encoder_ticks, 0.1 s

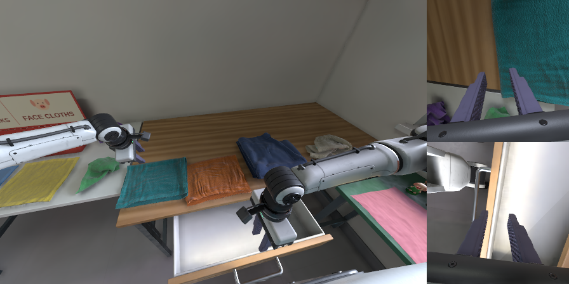R joints 82 54 -110 137 75 -75 -5, 246 -185 846, -13 3 -99, 99 1 -13, 35. L joints 90 36 -104 85 69 -60 -30, 632 204 906, 44 0 -90, -90 -4 -44, 40. Torso joints 392. Base. Head -12 42. Camera 152 -18 1367, 73 -15 -67, -21 -98 0
2983,2660,799,3608,2902,1194,1988,35,3072,2462,864,3017,2832,1365,1702,40,392,0,0,2048,1912,2525

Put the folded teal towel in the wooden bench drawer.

3013,2622,818,3581,2922,1199,1996,38,3074,2442,855,2984,2855,1372,1579,40,392,0,0,2048,1914,2524
